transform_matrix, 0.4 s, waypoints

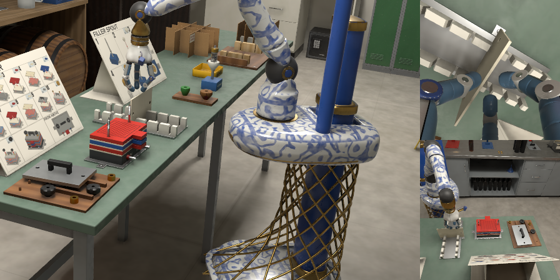R 550 -45 1000, 1 0 -100, 86 -52 1, 24, tips 0 -20 147, 17 10 146, -17 10 146. Base. Camera 775 1931 1635, -23 -90 -38, -97 21 8
matrix: 0.515 0.857 0.007 0.550 0.857 -0.515 -0.001 -0.045 0.003 0.007 -1.000 1.000; gripper: 0.024; thumb: 0.000 -0.020 0.147; index: 0.017 0.010 0.146; middle: -0.017 0.010 0.146
base: 0.000 0.000 0.000

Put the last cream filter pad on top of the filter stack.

matrix: 0.515 0.857 -0.001 0.550 0.857 -0.515 -0.005 -0.045 -0.005 0.001 -1.000 0.965; gripper: 0.023; index: 0.017 0.011 0.147; middle: -0.016 0.009 0.146
